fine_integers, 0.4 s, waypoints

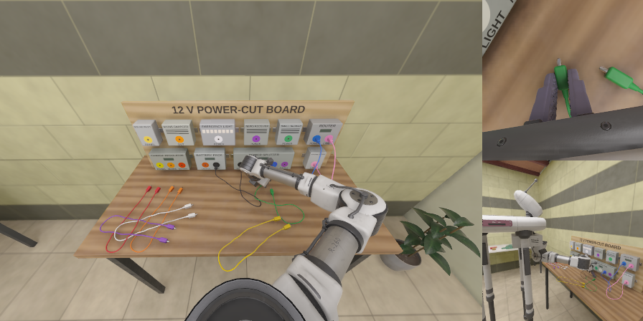R 806 -74 818, 38 -32 -87, -65 -76 0, 15. Base. Camera 255 5 1434, 76 4 -65, 6 -100 0
80605,-7448,81791,26981,-9981,7192,1494,0,0,0

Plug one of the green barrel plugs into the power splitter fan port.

80607,-7450,82693,26989,-9980,7186,31,-7,1,1
